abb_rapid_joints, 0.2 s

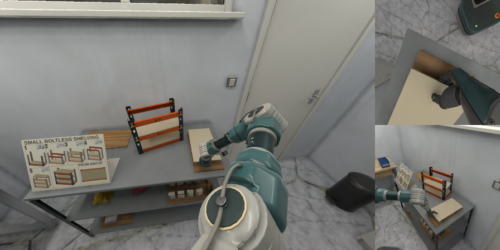R joints 53 93 -106 96 46 -39 -80, 276 -628 47, 34 -79 -50, -27 43 -86, 4, tips 15 37 124, 21 58 125, 4 55 125, -13 56 122, -28 69 109. Torso joints 797. Base. Head -58 36. Camera 97 -81 733, 42 -68 -60, -85 -53 0
MoveAbsJ [52.7,93.1,-105.9,96.5,46.1,-39.1,-80.2], vmax, fine, tool0;
g_MoveTo 4.3;
Set_thumb [15.2,37.1,124.0];
Set_index [20.9,57.6,124.6];
Set_middle [3.9,55.1,125.2];
Set_ring [-12.8,55.5,121.9];
Set_little [-27.9,69.2,108.9];
Set_torso [797.0];
Set_base [0.0,0.0,0.0];
Set_head [-58.1,36.4];

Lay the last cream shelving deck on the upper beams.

MoveAbsJ [52.6,93.3,-106.0,96.8,45.0,-38.6,-78.9], vmax, fine, tool0;
g_MoveTo 0.0;
Set_thumb [20.2,72.1,106.0];
Set_index [19.7,42.2,118.5];
Set_middle [4.9,46.1,120.2];
Set_ring [-12.0,50.3,120.3];
Set_little [-27.9,67.3,108.9];
Set_base [0.2,0.1,0.0];
Set_head [-58.2,36.4];
